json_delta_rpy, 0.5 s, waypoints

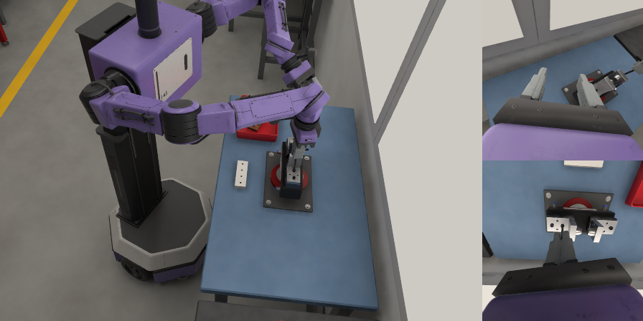R 570 -19 1064, 0 0 -100, -61 80 0, 4. L 532 204 1085, 80 -18 -58, -21 -98 0, 60. Base. Camera 761 -841 1980, -26 59 -76, 87 48 7

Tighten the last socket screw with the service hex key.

{"right": {"position": {"x": 0.8, "y": 3.9, "z": -2.0}, "rotation": {"roll": 0.0, "pitch": 0.1, "yaw": -77.7}, "grip": 0.00}, "left": {"position": {"x": 0.7, "y": 0.2, "z": 0.0}}}
